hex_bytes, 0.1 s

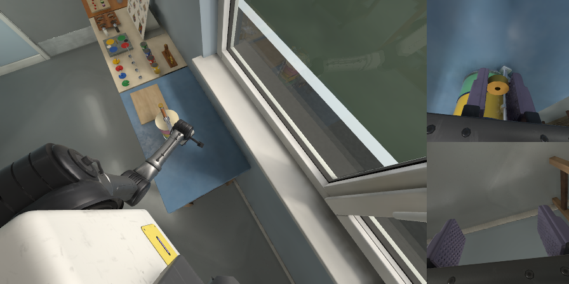R -247 835 -445, 0 100 0, -32 0 95, 94. L -157 895 362, -10 99 10, -67 1 -74, 26. Base. Head 46 69. Camera 1001, 0 93 36, 100 0 0

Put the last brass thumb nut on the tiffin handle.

8008008008008008000007CB8106F27F0800771FFF800800800800800
